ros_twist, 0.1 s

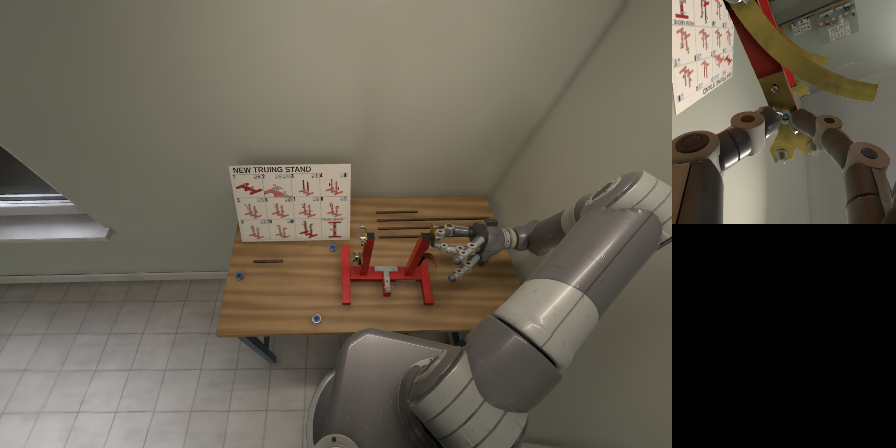R 485 -26 256, -20 98 -7, -90 -16 40, 10, tips 0 -16 175, 30 123 159, 0 17 179, -30 125 157. Base. Camera 10 172 981, 54 12 -83, 22 -98 0

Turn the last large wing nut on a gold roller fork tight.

twist: {linear: {x: 0.000, y: 0.000, z: 0.000}, angular: {x: 0.00, y: 0.00, z: 0.00}}
gripper: {position: 0.000}
thumb: {thumb_x: 0.000, thumb_y: -0.004, thumb_z: 0.018}
index: {index_x: 0.000, index_y: 0.000, index_z: 0.000}
middle: {middle_x: 0.000, middle_y: -0.026, middle_z: -0.004}
ring: {ring_x: 0.000, ring_y: 0.000, ring_z: 0.000}
cmd_vel: {linear: {x: 0.000, y: 0.000}, angular: {z: 0.00}}
